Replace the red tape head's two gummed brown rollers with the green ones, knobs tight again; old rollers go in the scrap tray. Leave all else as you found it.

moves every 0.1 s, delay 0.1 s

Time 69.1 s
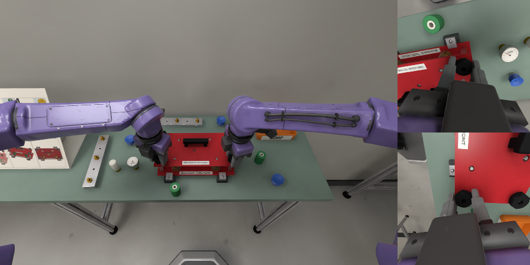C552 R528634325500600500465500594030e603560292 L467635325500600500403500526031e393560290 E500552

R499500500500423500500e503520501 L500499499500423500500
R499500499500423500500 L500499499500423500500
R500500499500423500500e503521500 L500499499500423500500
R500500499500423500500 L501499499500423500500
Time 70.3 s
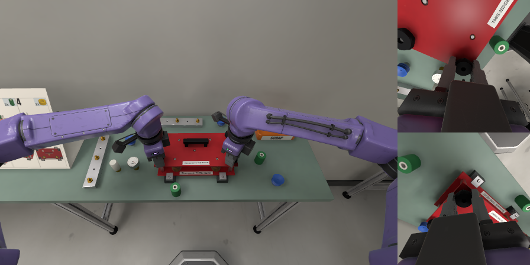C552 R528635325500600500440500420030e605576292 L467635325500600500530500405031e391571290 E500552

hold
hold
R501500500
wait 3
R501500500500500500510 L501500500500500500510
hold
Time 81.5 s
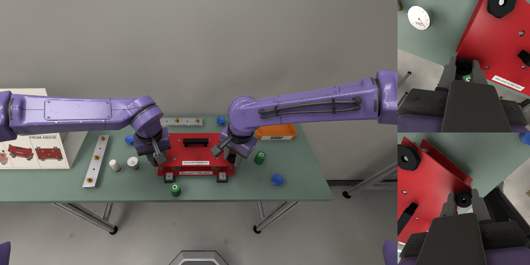C552 R528634325500600500584500446030e593539290 L467634325500600500593500537030e395552290 E500552

R500500500500423501500e517527504 L500500500500423500500
R500500500500423501500 L500500500500423500500
R500500500500423500500e513525503 L500500500500423500500
R500500500500423500500 L500500500500423500500
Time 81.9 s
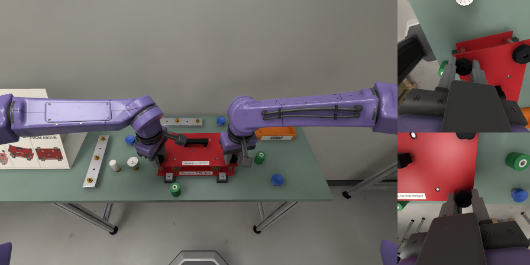C552 R528634325500600500595500532030e598548292 L467634325500600500529500596030e395555290 E500552

R500500500500423500500e510525502 L500500500500423500500e497511501
R500500500500423500500 L500500500500423500500
R500500500500423500500e508523501 L500500500500423500500
R500500500500423500500 L500500500500423500500
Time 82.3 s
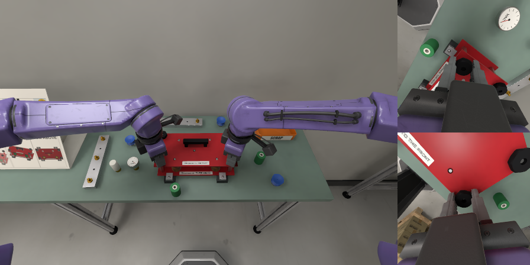C552 R528634325500600500535500594030e601556292 L467634325500600500444500583030e394558290 E500552

R500500500500423500500e505520501 L500500499500423500500
R500500500500423500500e504520501 L500500499500422500500
R500500500500423500500 L500500499500423500500
R500500500500423500500e502519501 L500500499499423500500
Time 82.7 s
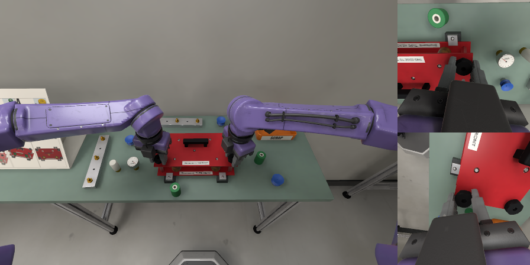C552 R528634325500600500449500586030e604562292 L467634325500600500400500508030e393561290 E500552

R500500500500423500500e502521501 L500500499500423500500
R500500500500423500500 L501500499500423500500
R500500500500423500500e502519500 L501500500500423500500
R500500500500423500500 L500500500500423500500
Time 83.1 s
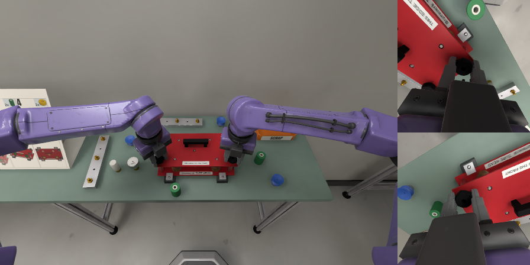C552 R528634325500600500400500503030e605571293 L467635325500600500440500420030e392565290 E500552

R500500499500423500500e502519499 L500500500500423500500e499507500
R500500499500425500500 L500499500500424500500e498516500
R500499499500443500500 L501498500500443500500
R500497500500467500500 L500497500500467500500
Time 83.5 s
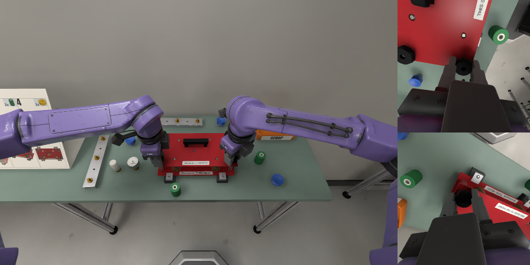C552 R528634325500600500426500433030e605575292 L467634325500600500512500401030e392568290 E500552

L500497500
R501497500
hold
hold
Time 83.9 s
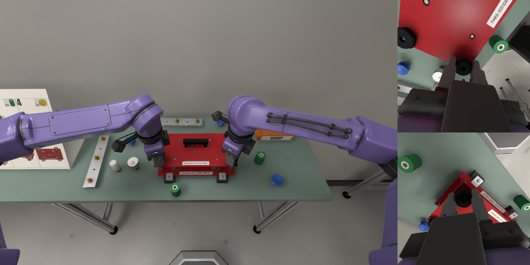C552 R528634325500600500440500420030e605577292 L467634325500600500531500405030e391570290 E500552

hold
R500494500500505500500 L501493500500506499500
R500488500500511500500 L501486500500515499500
R500483499500525500500 L500482499500533500500
R501483498500538500500e501485499 L499482498500548500500
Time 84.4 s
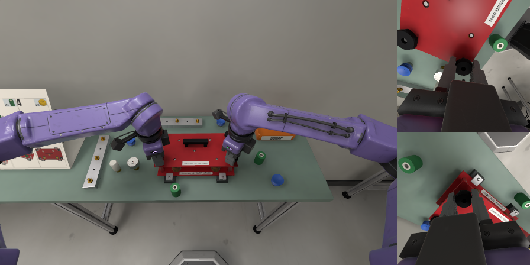C552 R528632325500600500436500423030e605575292 L467632325500600500525500403030e391569290 E500552

R503486497500549500500 L496486496500560500500
R506490494500554500500 L494490494500565500500
R508494491500557500500 L491494491500567500500
R511496489500558500500e509484490 L488497489500568500500
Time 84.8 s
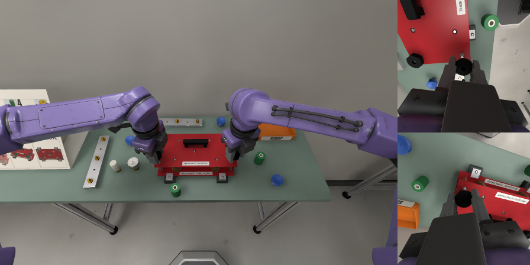C552 R529628324500600500407500463030e606570291 L466627324500600500464500407030e390564289 E500552

R512498487499558500500e511486488 L487498488500568500500
R513499487499558500500e512488487 L486500488500568500500
R513500486499559500500e511487487 L486500487500568500500
R513500487500559499500e511487487 L486500487500568500500
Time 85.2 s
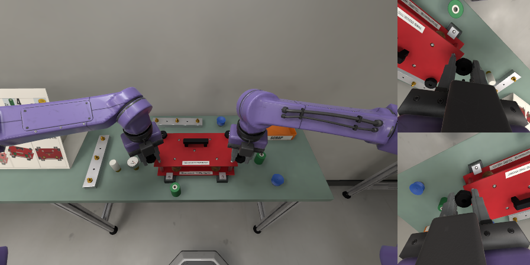C552 R533626321500600500404500529030e610564288 L462626321500600500408500460030e387561285 E500552

R513500486500559499500e510488487 L487500487500568500500
R513500486500558500500e510489486 L487499487500568500500
R513500486499558500500e511488485 L486500487500568500500
R513500487499558500500e511490485 L486500487500568500500
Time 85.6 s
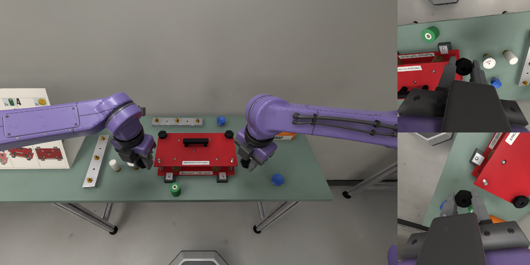C552 R537626316500600500444500583030e613560283 L457626316500600500407500537030e383559280 E500552

R513500487499558500500e510490485 L486500488500569500500
R513500487500559500500e510491484 L486500488500569501500
R512501488500559500500e509492485 L487500488500568501500
R511503489500558500500e507493487 L488501488500568500500
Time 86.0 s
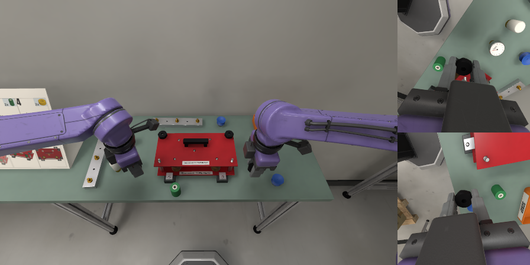C552 R541626312500600500508500600030e617556278 L453626312500600500461500592030e379558274 E500552

R508506491499558500500e504494491 L489503490499568500500
R506509493499558500500e502495494 L491506492499568500500
R504513496499559500500e499495498 L493509494500568500500
R502516498500558499500e499494501 L495512496500568500500
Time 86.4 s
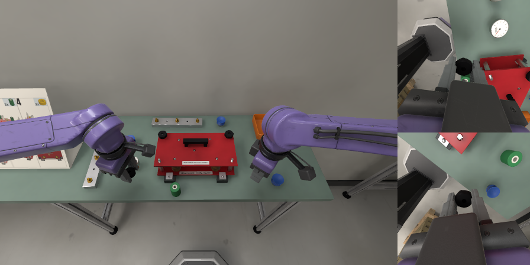C552 R544628309500600500569500572030e619554274 L449627309500600500538500592030e376558270 E500552

R501519499500555500500e496496504 L498515498500569500500
R500524500500549500500e495499507 L499519499500567500500
R500536500500534500500e495507511 L500528499500556500500
R500547500500518500500e494515515 L500538499500542500500
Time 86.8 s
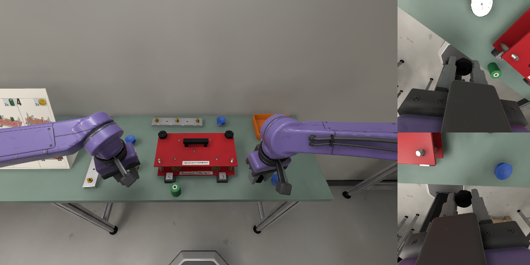C552 R545634308500600500599500516030e618553275 L448632308500600500593500538030e376558269 E500552

R500551500e494520516 L500549500500525500500
R500547500 L500554500
R500537500 L500549500
R500527499 L500539499
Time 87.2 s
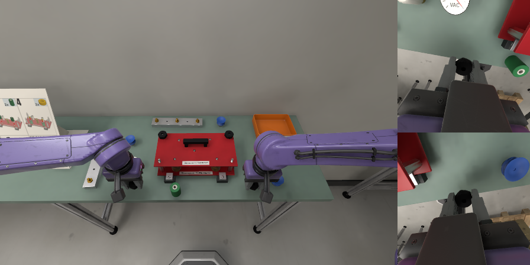C552 R545650308500600499600500500030e615558281 L448646308500600500600500501030e378561273 E500552

R500519499 L500527499
R500515499 L500519499
R500509500 L500511500
hold
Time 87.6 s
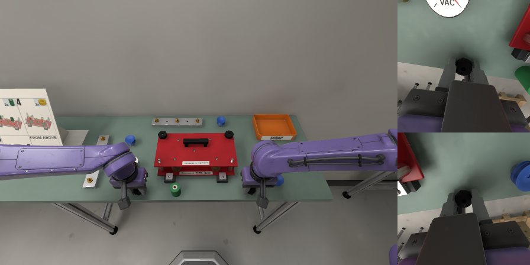C552 R545658308500600500600500500030e614562284 L448658307500600500600500500030e380565277 E500552

hold
hold
R500501500500501500514 L500500500500500500515
hold
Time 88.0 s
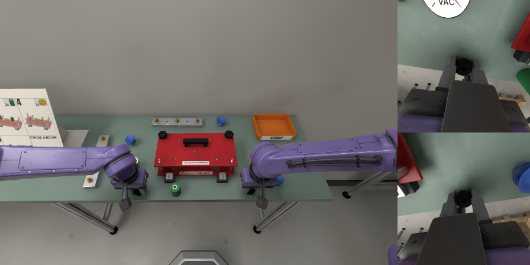C552 R545659308500600500600500500030e613562284 L448659308500600500600500500030e380565277 E500552

hold
L500500500
R500498500 L500498500
R500489500 L500490500
R500478500e507492491 L500478500
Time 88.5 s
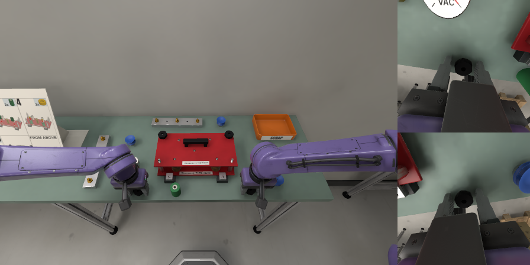C552 R545659308500600500600500500044e613562284 L448659308500600500600500500045e380565277 E500552

R500463500e508487487 L500463500
R500452500 L500451499
R500445500 L500444499
R500443500500501500500 L500442500
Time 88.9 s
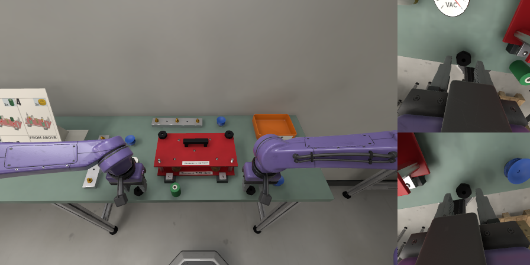C552 R545649308500600500600500500044e616558280 L448648308500600500600500500045e378561273 E500552

R499441501500507500500e504476482 L501441502
R497443506499516500500e499476487 L504443507499501501500
R491458523499528500500e486475503 L511458524
R483476543499538500500e470475521 L520476543500502500500
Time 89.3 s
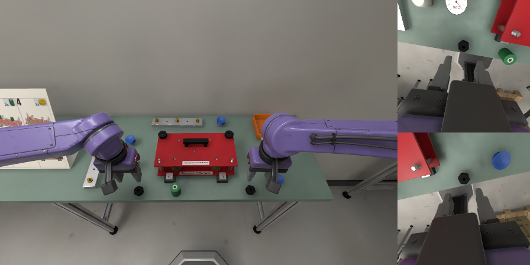C552 R545629309500600500600501493044e618550274 L448629309500600501600500500045e376555269 E500552

R477490558499543500500e458478533 L525492559500502500500
R474497565500545500500e453484536 L528499565
R473500566500545500500e451489535 L529500566500502500500
R473501565501545500500e449493533 L530500564
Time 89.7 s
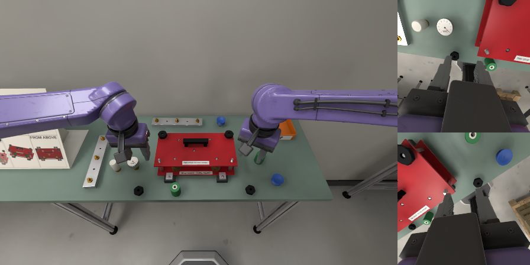C552 R539623324500600499586499449044e606542282 L455623324499600500600501498045e387549280 E500552

R474503562501546500500e448498531 L529503562501502499500
R476509558501545500500e451504528 L527509558501502499500
R483520542501538501500 L518520542
R491529524501527501500 L510530523
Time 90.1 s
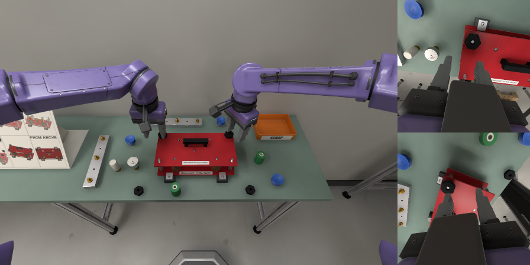C552 R530624346500600499549499413044e588541293 L464624345500600499600500496045e402550293 E500552

R497531508502516500500 L503532508
R500526501 L501527501
R500516499 L500517499
L500509500
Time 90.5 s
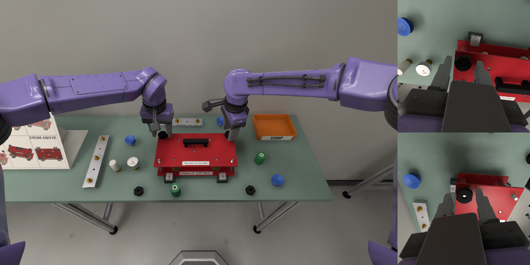C552 R528633351500600500526500404044e582544297 L467633351500600500600500495045e407555298 E500552

hold
hold
hold
R500500499
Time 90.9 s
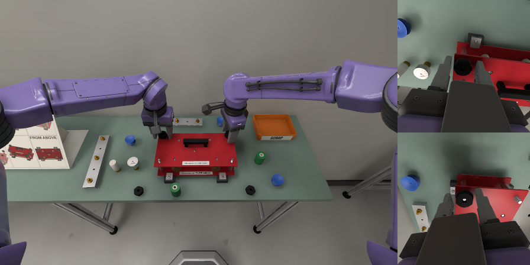C552 R528635351500600500526500403044e582545298 L467635351500600500600500495045e407556298 E500552

hold
R500501500
hold
R500501500
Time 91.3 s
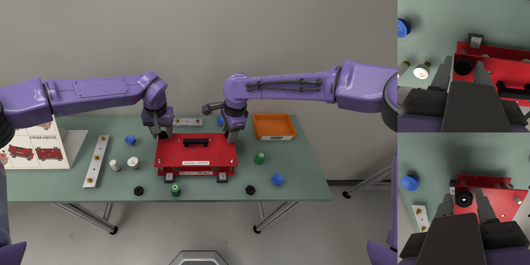C552 R528635351500600500526500403044e582545298 L467635351500600500600500495045e407556298 E500552

hold
hold
R500500500500500500460 L500500500500500500460
R500500500500500500460 L500500500500500500460
R500500500500500500460 L500500500500500500460
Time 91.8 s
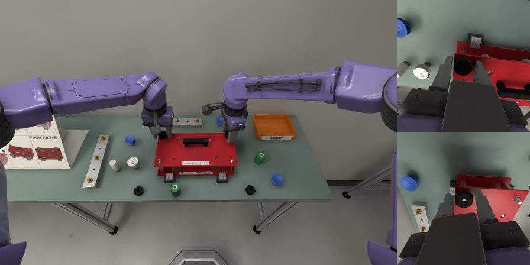C552 R528636351500600500526500403030e582545298 L467635351500600500600500496031e407556298 E500552

R500500500500500500490 L501500500500500500490
R500500500500487500490e506507501 L501500500500487500490
R500500500500463500490 L501500500500463500490
R500500500500441500500e514520503 L501500500500441500500
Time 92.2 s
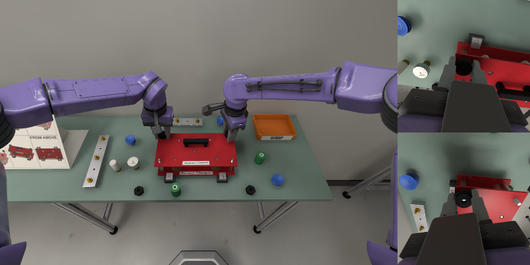C552 R528636351500600500533500406030e582545298 L467635351500600500600500503031e407556298 E500552

R500500500500429500500 L501500500500429500500
R500500500500425500500e514523503 L501500500500425500500
R500500500500424500500 L501500500500423500500e498507501
R500500500500423500500 L501500500500422500500
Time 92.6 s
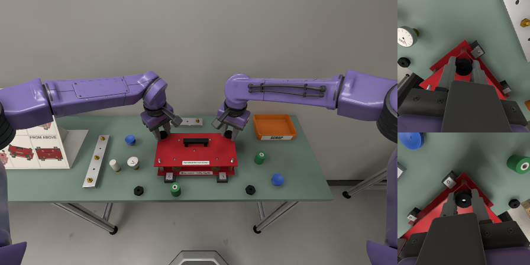C552 R528636351500600500591500458030e587551299 L467635351500600500568500573031e407557298 E500552

R500500500500423500500e509521502 L501500500500422500500
R499500500500423500500e508522502 L501500500500422500500
R499500500500423500500 L501500500500423500500
R499500500500423500500e505521502 L501500500500423500500
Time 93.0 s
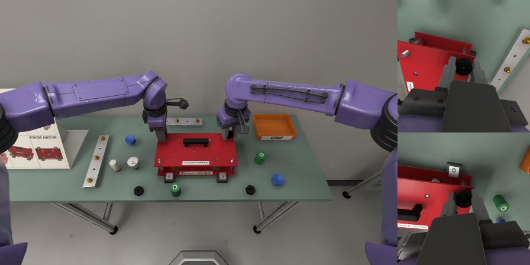C552 R528636351500600500590500544030e591559299 L467635351500600500485500599031e406559298 E500552

R499500500500423500500 L501500500500423500500
R499500500500423500500e504520501 L501500500500422500500
R499500500500423500500 L501500500500422500500
R499500500500423500500e502519501 L501500500500422500500
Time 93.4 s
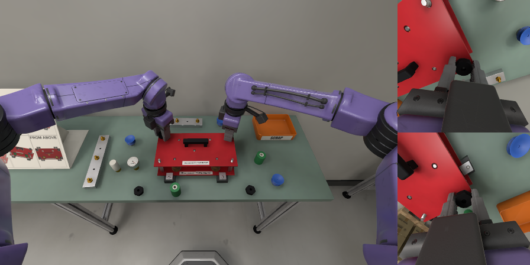C552 R528635351500600500523500597030e592565300 L467635351500600500414500551031e405560298 E500552

R499500500500423500500e503521500 L501500500500422500500
R499500500500423500500 L501500500500422500500
R499500500500423500500e502519500 L501500500500423500500
R499500499500423500500 L501500500500423500500
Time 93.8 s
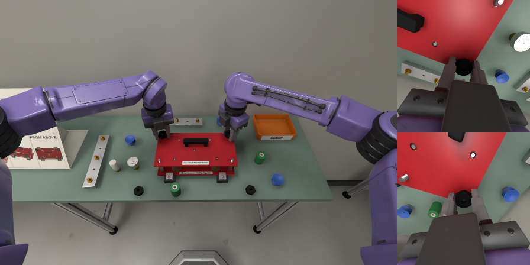C552 R528635351500600500439500579030e593571300 L467635351500600500407500464031e404562298 E500552

R499500499500423500500e501518499 L501500500500422500500e498506500
R499500499500423500500 L501500500500422500500e497510500
R499500499500423500500 L501500500500422500500
R499500499500423500500e499517499 L501500500500422500500
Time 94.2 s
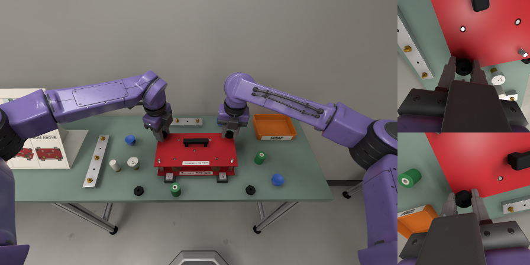C552 R528635351500600500400500502030e594577299 L467635351500600500469500405031e403565298 E500552

R500500499500423501500 L501500500500422500500
R500500499500436501500e500516498 L501500500500436500500
R500500499500460501500 L501500500500460500500
L501500500500481500500
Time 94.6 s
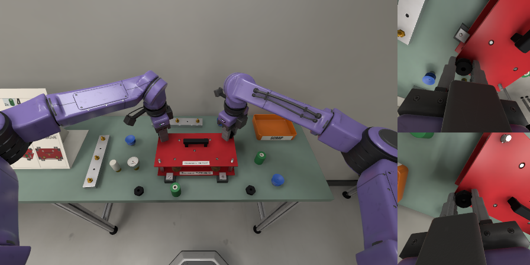C552 R528635351500600500430500429030e594582299 L467635351500600500548500412031e403568298 E500552

hold
hold
hold
R500500499500500500511 L501500500500500500510
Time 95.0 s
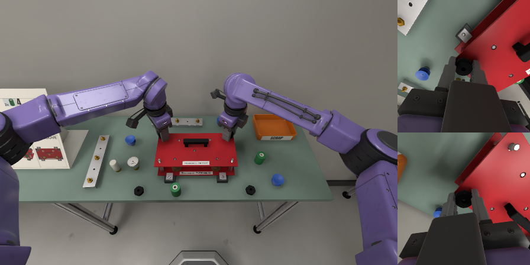C552 R528635351500600500437500423030e594584299 L467635351500600500557500418031e403569298 E500552

hold
hold
hold
R500500500500504501500 L499500499500504500500
